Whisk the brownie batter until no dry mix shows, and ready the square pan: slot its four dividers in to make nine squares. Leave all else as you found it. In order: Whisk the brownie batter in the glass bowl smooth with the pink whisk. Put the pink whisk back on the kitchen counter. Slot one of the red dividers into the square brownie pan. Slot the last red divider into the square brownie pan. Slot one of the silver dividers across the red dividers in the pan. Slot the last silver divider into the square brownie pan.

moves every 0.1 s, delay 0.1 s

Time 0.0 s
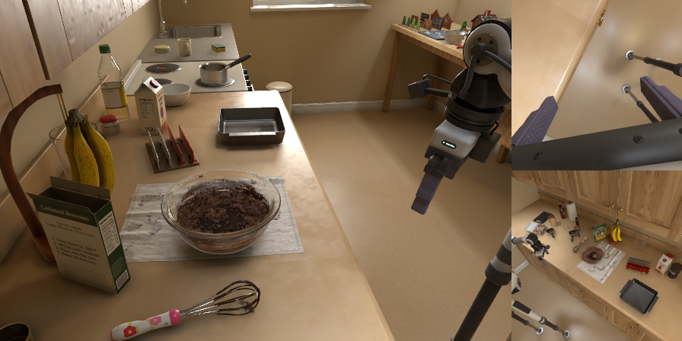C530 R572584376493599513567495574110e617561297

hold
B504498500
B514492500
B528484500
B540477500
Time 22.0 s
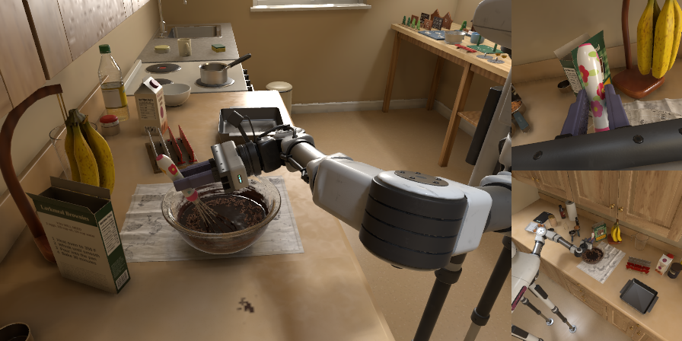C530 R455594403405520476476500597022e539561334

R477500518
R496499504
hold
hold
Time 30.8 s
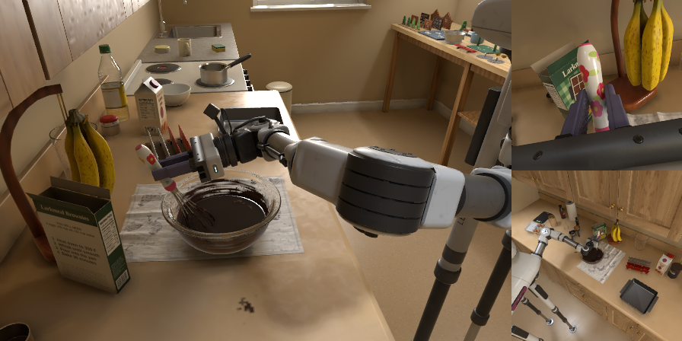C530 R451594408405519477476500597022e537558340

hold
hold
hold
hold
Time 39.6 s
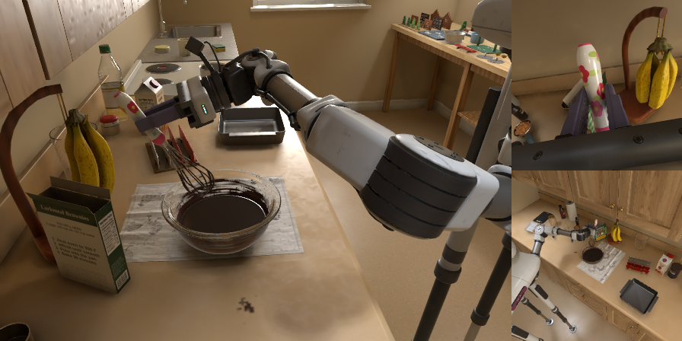C530 R449567396411539478476500597022e545553331

R502530445507499474500
R505533445507499473500
R508535447507500474500
R510539452507499475500
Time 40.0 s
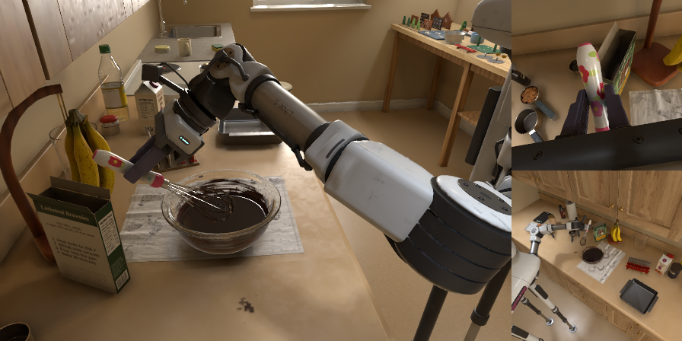C530 R451579376429568482475499597022e549558322

R510543457507499476500
R507550466506499477500
R505555474506499479500
R503557483505499481500
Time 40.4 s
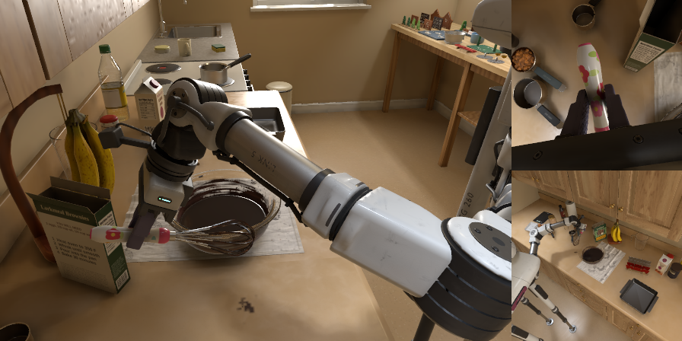C530 R454599359456589489473499596022e552566316

R502557488504499483500
R502556491503499485500
R503553493503500487500
R502547495502500491500
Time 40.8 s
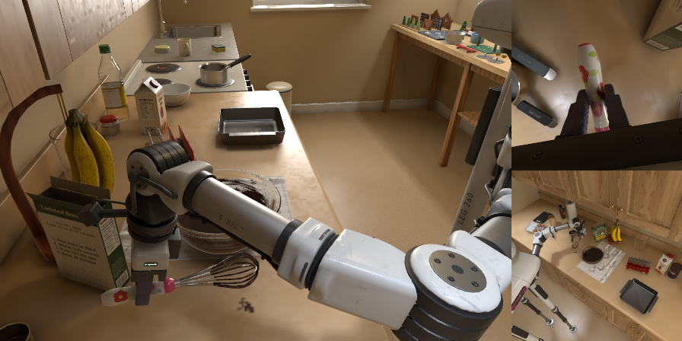C530 R456623355479598494472500596022e548576317

R501539498501500496500
R500528500
R500517500500500500528
R500507500
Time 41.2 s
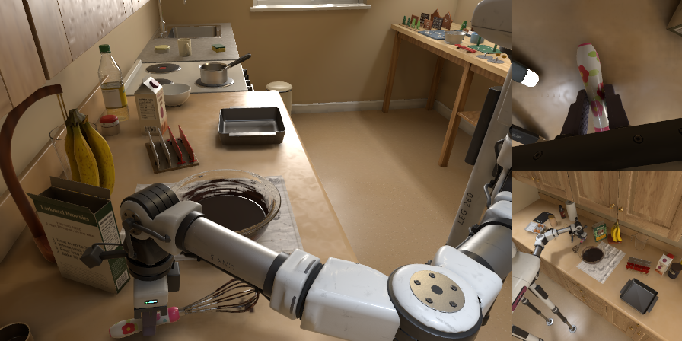C530 R456638354485599496473500596022e546584318

hold
R500500500
hold
hold
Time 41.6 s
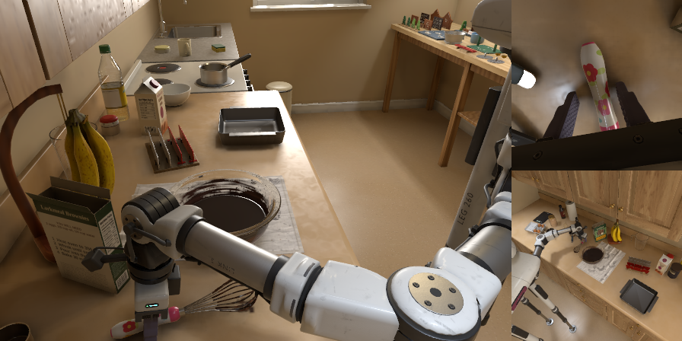C530 R456639354485599496473500596050e546585318

hold
hold
hold
hold
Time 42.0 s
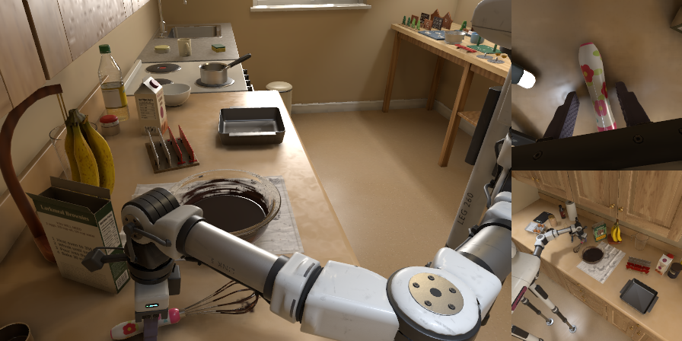C530 R456639354485599496473500596050e546585318

hold
hold
R501492500
R502482500
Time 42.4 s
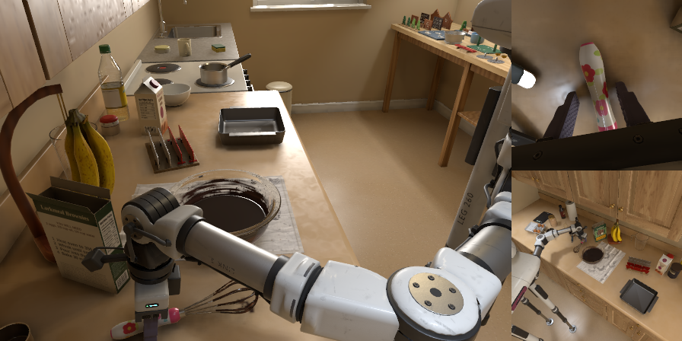C530 R456638354485599496473500596050e546584318

R504466500
R506455500500503501472
R511453493501514505500
R516459485502526508500
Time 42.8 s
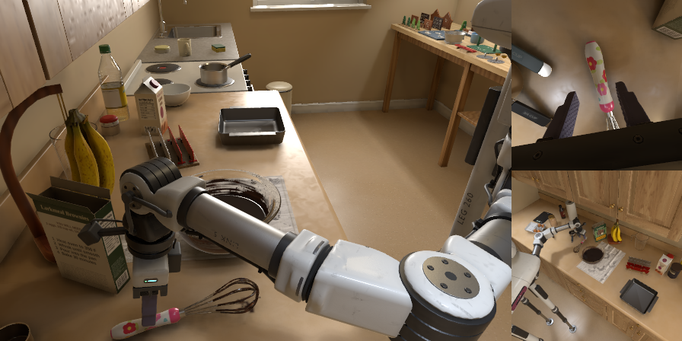C530 R459621353482598497480499598050e549577315

R519469478503533510500e534504468
R519477477503536510500
R519481478503537510500
R520481478503537511500
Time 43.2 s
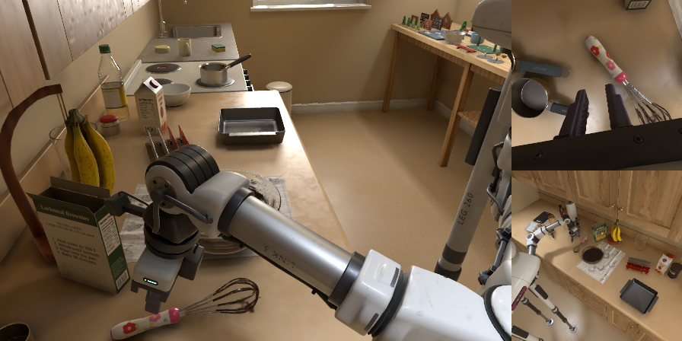C530 R466610344470594514531496595022e564579303

R520481479503536511500
R519482480503533510500
R514487485502525507500
R509492490502516504500
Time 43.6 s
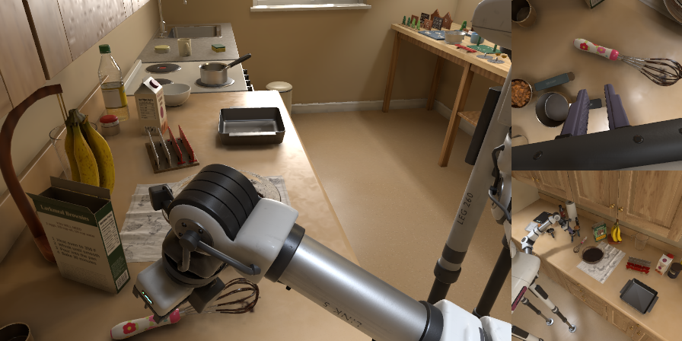C530 R474603336467589533570499572022e574585297

R504496496501508502500
R502499499
hold
hold
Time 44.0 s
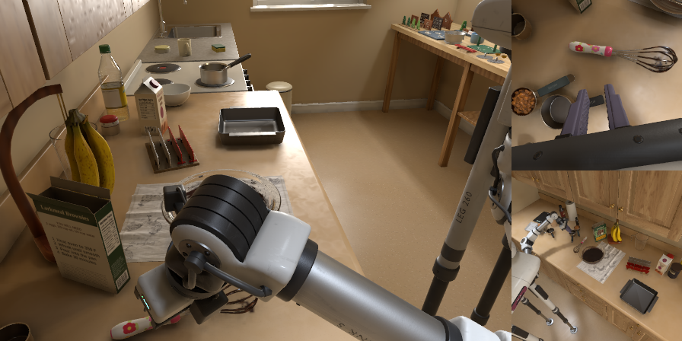C530 R475602334468588536575500566022e575586296

hold
B499498499
B498494496
B497489493
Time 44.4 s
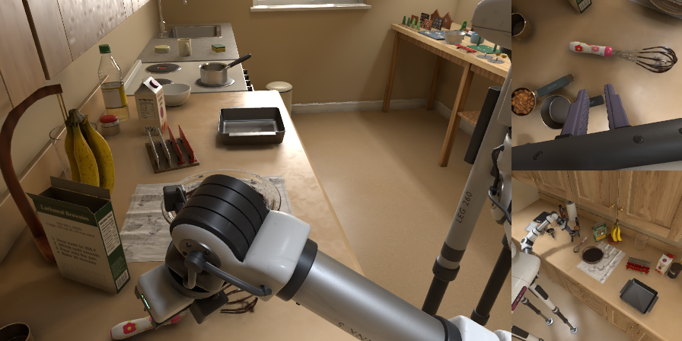C530 R475602335468588536575500566022e574586297

B495484491
B494480489
B493476486
B492472484
